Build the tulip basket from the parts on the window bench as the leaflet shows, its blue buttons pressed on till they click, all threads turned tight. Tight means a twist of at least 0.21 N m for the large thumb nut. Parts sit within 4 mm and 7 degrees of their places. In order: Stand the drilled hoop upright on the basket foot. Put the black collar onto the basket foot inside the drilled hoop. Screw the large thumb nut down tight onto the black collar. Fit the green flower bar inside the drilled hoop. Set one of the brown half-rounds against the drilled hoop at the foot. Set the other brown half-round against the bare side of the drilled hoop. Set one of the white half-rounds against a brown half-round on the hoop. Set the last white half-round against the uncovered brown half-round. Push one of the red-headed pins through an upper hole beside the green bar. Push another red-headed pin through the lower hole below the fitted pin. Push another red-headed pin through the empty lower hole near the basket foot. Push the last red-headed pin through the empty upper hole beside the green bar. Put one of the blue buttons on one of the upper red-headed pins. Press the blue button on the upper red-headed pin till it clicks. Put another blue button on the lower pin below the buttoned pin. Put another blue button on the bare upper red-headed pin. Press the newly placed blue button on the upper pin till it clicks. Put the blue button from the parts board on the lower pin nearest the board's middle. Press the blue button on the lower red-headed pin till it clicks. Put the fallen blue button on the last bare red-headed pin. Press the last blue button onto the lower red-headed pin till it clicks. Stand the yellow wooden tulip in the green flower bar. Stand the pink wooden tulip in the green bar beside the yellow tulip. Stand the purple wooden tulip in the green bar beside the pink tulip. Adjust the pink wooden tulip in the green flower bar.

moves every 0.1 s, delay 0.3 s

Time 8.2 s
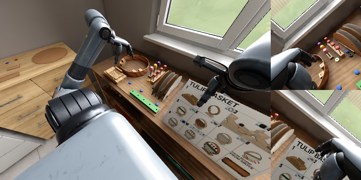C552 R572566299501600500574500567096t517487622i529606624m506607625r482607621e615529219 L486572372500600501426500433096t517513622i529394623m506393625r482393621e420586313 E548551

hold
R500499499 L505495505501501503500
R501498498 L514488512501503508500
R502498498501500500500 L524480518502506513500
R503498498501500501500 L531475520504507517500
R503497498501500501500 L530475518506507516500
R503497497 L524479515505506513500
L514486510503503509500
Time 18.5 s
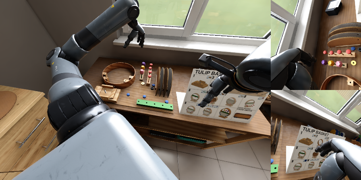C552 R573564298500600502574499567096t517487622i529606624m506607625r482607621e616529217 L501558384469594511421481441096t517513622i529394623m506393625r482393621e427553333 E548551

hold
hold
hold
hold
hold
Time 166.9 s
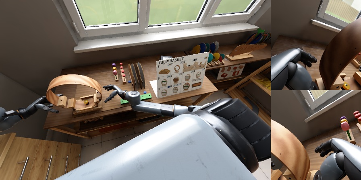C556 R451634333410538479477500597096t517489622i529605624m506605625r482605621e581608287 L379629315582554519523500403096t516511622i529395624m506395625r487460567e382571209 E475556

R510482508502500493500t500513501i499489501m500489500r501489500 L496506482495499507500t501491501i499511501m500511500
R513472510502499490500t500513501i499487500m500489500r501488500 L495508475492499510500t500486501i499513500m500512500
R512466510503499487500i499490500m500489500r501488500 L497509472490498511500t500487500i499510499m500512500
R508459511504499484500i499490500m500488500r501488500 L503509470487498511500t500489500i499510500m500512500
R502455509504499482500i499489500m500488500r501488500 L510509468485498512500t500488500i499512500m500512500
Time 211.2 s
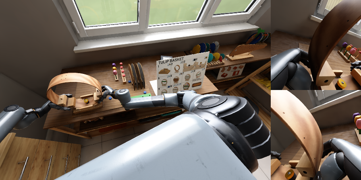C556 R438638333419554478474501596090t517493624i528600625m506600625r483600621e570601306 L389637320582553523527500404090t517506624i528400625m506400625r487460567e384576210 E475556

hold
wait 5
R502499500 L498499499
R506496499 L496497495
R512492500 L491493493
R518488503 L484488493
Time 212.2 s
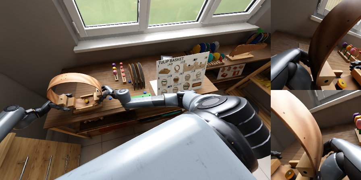C556 R439638333419554478474501596096t517489623i529605624m506605625r482605621e570601306 L389636320582553523527500404096t516511622i529395624m506395625r487460567e384575210 E475556

R521487505 L479486493e496490500
R521487506 L478486494
R515490504 L483489496
R507495502 L492494498
hold
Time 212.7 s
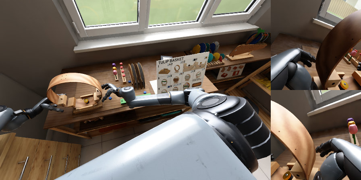C556 R448632335419555478474500597096t517489623i529605624m506605625r482605621e580595307 L380631317582553523527500404096t516511622i529395624m506395625r487460567e382572209 E475556

hold
R500500500
hold
hold
L500501500
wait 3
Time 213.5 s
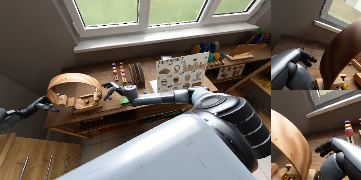C556 R450631335419554478474501596096t517489623i529605624m506605625r482605621e582594307 L378629316582553523527500404096t516511622i529395624m506395625r487460567e382571209 E475556

R504493503502500498500t500504501i499495501m500495500r500495500e503489509 L500503492498499503500t500496501i499509501m500505500
R508486505504501496500t500510501i499489501m500490500r501490500 L499507484495499505500t500491501i499515501m500511500
R511479505505502497500t500513501i499487501m500489500r501489500 L498508478492498507500t500486501i499513501m500512500
R512473504505502498500t500512500i499490500m500489500r501489500 L499508475490498508500t500487500i499511500m500512500
R512467502505502499500t500510500i499490500m500488500r501489500e512481507 L502508472488497509500t500489500i499511500m500512500
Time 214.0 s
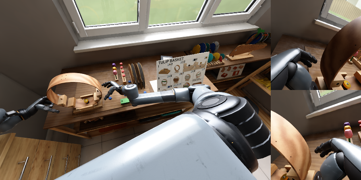C556 R452628337421557480474498597089t517494624i528598625m506600625r483600621e583590310 L378631313579557521528497404088t517507623i528405625m506401625r487460567e382569206 E475556

R510462500505503500500t500511500i499491500m500488500r501489500e511479508 L507507470486497509500t500489500i499510500m500512500
R505459499504503499500t500512500i499491500m500488500r501489500 L513504468484498509500t500488500i499511500m500512500
R500459497502502496500t500510500i499490500m500488500r501488500 L519501468484500509500t500489500i500505500m500512500
R494460495501501492500t500509500i499489500m500487500r501488500 L527499472487503510500t500491500i499506500m500505500
R489460494500501490500t500509500i499487500m500488500r501488500e480469527 L535497478490506510500t500498500m500504500
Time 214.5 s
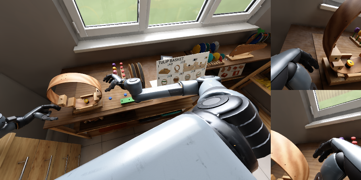C556 R457609338421561489479490597052t517513624i527582625m506581625r484582621e588580314 L380636297568573509535479409050t517487624i526422625m506420625r487460567e380551197 E475556

R483461493500501487500t500510499i499492499m500494499r501494500 L541493488494509510500t500497500
R478464493500501485500t500500499r500495499 L543489499498511511500t500498499i500503499m500503499
R473467491500500483500t500503499i500495499m500497499 L540486512501511513500t500498500i500501500m500501500
R470469491500500482500t500500501i500498500m500498500r500498500 L535484522504511513500
R467473491501500481500t500503500e437468518 L529485529507510513500i500499500
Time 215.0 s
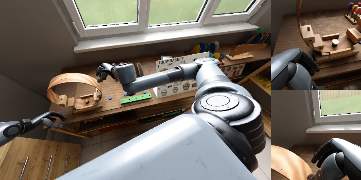C556 R450589335435575492480494598025t517525623i525567625m506567624r486567621e575565328 L399634286551585490529472409034t517479624i526428625m506428625r487460567e381537193 E475556

R465476490502500481500t500499500m500501500e435466511 L524487534508508514500
R464478490502499481500t500504499i500498500m500499500 L518488537508506514500
R464481490502499481500t500502500i500501500m500500501 L514490539508505513500
R464484490502499482500t500503500i500499500m500500501 L510494541508503513500
R465488490503499484500t500506499i500497499m500499499 L506500540507501513500
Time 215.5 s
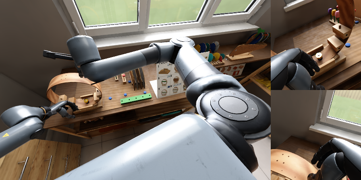C556 R433575331465593493478499598022t517526623i525564625m506565624r486565621e541548336 L413626302525597494519489402034t517478624i526428625m506428625r487460567e379548199 E475556

R468492491503499486500t500500501i500501500m500500499 L503509535506500512500e504532528
R472496493503499488500 L502517529505500510500
R478503494503499491500t500498501m500501501 L501520521504500508500
R484507496503499494500 L500519513503499505500
R492505498502500497500 L500512506
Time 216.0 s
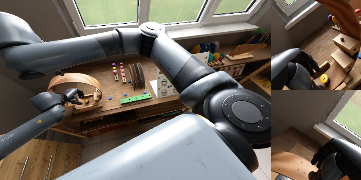C556 R416570326494600497477501597019t517529624i525564624m506565624r486565621e512536327 L415628323503600506517505402034t517478624i526428625m506428625r487460567e381567214 E475556

L501504502
hold
hold
R500500500
hold
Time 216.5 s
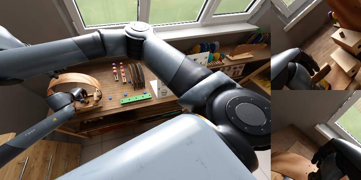C556 R412572325501600500476500597020t517529624i525565624m506565625r486565621e506535322 L415634327499600508518508402034t517478624i526428625m506428625r487460567e383573217 E475556

hold
hold
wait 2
L499500500
hold
hold
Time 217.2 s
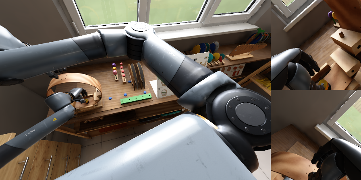C556 R412572325500600500476500597020t517529624i525565624m506565625r486565621e506535322 L415634327499600508518508402034t517478624i526428625m506428625r487460567e382573217 E475556

hold
R500509500 L499505500
R500517500e503504502 L499510499
R500517500e503504502 L499513499
R500513501 L498512499500500501500
R500511500 L498512499
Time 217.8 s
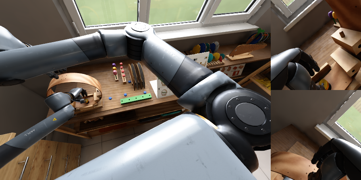C556 R412575325500600500476500597020t517529624i525565624m506565625r486565621e506536323 L414635327499600508518508402034t517478624i526428625m506428625r487460567e383574217 E475556

R501512500 L499512499
Rt500499500 L499508500
R500512501
hold
Rt500498500
